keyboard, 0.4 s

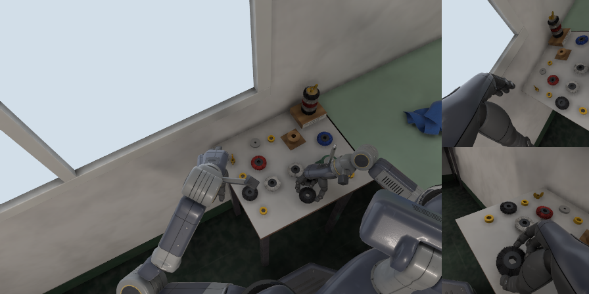R 164 1196 459, -25 87 -43, -86 0 50, 35, tips 15 12 124, 15 79 125, 6 44 67, -10 40 59, -21 40 54. L -94 908 407, 0 100 0, -7 0 -100, 96, tips 15 12 123, 21 -106 124, 4 -106 125, -13 -107 122, -28 -104 102. Base. Camera 1247, -10 87 48, 99 11 0

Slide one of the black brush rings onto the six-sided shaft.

R> d16 r84 w24 q8 x15 middle 0 1 -3 ring 0 1 -3 little 0 1 -2
